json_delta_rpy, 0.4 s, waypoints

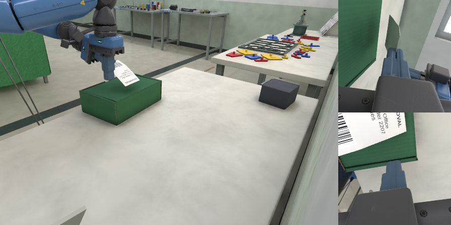R 451 -109 156, 0 1 -100, 74 -67 -1, 0. L 450 0 167, 70 -63 -34, 25 -23 94, 0. Base. Camera 509 -842 408, 16 87 -47, 99 -16 4

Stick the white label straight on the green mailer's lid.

{"right": {"position": {"x": 9.9, "y": 9.3, "z": -6.7}}, "left": {"position": {"x": -7.3, "y": 7.9, "z": -51.7}, "rotation": {"roll": -0.1, "pitch": -0.1, "yaw": -0.3}}}
